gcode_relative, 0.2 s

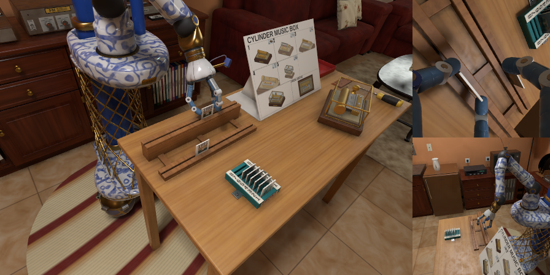R 500 111 105, 53 2 -85, 44 -86 25, 57, tips 0 -36 147, 32 18 147, -32 19 147. Base. Camera 977 -314 555, -56 49 -67, 61 79 7

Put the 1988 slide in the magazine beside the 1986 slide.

G91 G1 X0.0 Y0.0 Z0.0 A0.0 B0.0 C0.0 S40.1
M100 (thumb) 0.0 1.3 -0.9
M100 (index) -1.4 -0.4 -0.5
M100 (middle) 1.8 -0.7 -0.4
